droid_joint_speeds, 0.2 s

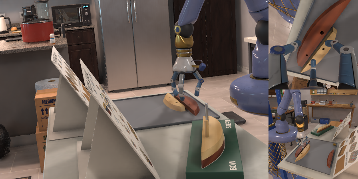R joints -20 25 -43 136 40 29 -57, 368 -103 48, 4 0 -100, 100 2 4, 76, tips 0 -46 146, 39 23 147, -40 23 147. Torso joints 530. Base. Camera 780 1428 441, -14 -97 -22, -98 16 -9

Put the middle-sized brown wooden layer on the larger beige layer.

[0.24, 0.13, 0.28, 0.04, 0.27, -0.18, -0.25, 0.46, 0.000, 0.000, 0.000, 0.000, 0.000, 0.000, 0.000, 0.000, 0.000, 0.000, 0.000, 0.000, 0.00]
